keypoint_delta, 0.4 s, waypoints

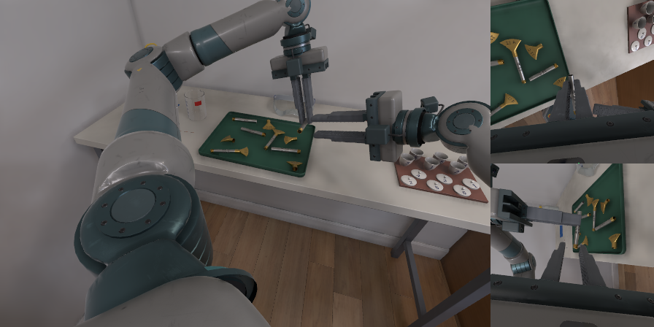R 174 306 488, -68 38 63, 28 93 -26, 30. L 163 332 569, 24 95 -21, 86 -31 -41, 10. Camera 471, 0 65 76, 100 0 0

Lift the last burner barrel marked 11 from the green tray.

R500500500 L495487479499496491522493491
